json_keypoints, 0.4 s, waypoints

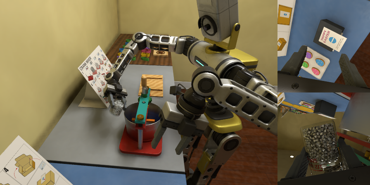R 494 -12 175, -4 98 -22, -87 -13 -46, 54. L 407 390 303, 37 -1 -93, -92 16 -37, 64. Base. Camera 567 745 705, -19 -84 -52, -98 22 0
{"right": {"points": [498.3, -129.4, 200.7, 526.4, -7.3, 191.9, 461.7, -17.3, 157.5]}, "left": {"points": [362.9, 390.4, 414.7, 369.0, 396.4, 287.9, 445.7, 382.7, 318.6]}, "base": [0.0, 0.0, 0.000]}

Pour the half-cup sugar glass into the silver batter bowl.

{"right": {"points": [503.0, -101.1, 199.5, 504.3, 22.8, 192.0, 454.0, 4.7, 156.9]}, "left": {"points": [362.6, 390.4, 414.8, 368.8, 396.4, 288.0, 445.5, 382.7, 318.7]}}
